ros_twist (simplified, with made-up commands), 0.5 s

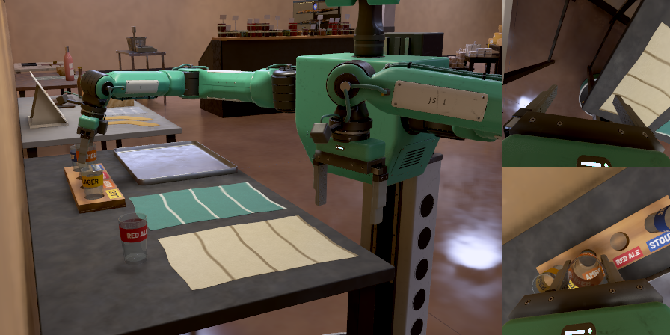R 562 -588 974, 22 -14 -97, -57 -82 -1, 57. L 456 280 1031, 0 0 -100, 0 -100 0, 110. Base. Camera 1111 812 1330, -62 -74 -27, -77 64 -1

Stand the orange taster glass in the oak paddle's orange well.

right_twist: {linear: {x: -0.001, y: -0.002, z: -0.080}, angular: {x: 0.00, y: 0.00, z: 0.00}}
right_gripper: {position: 0.051}
left_twist: {linear: {x: 0.000, y: 0.000, z: 0.000}, angular: {x: 0.00, y: 0.00, z: 0.00}}
left_gripper: {position: 0.110}
cmd_vel: {linear: {x: 0.000, y: 0.000}, angular: {z: 0.000}}
